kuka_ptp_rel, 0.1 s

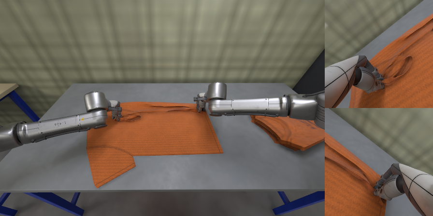R joints 71 57 -90 102 40 -54 83, 722 -222 824, 0 0 -100, 100 0 0, 0, tips 18 46 135, 24 57 136, 3 51 135, -11 49 131. L joints 49 61 -65 115 34 -67 73, 653 250 825, 0 0 -100, -100 0 0, 0, tips 17 -42 135, 26 -55 136, 4 -51 135, -11 -51 131. Torso joints 662. Base. Head 0 42. Camera 139 0 1367, 74 0 -67, 0 -100 0

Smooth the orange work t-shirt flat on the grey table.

R: PTP_REL {A1 -0.17, A2 -0.05, A3 0.08, A4 -0.05, A5 -0.62, A6 0.06, A7 0.27}
R: GRIP(0.2)
L: GRIP(0.5)
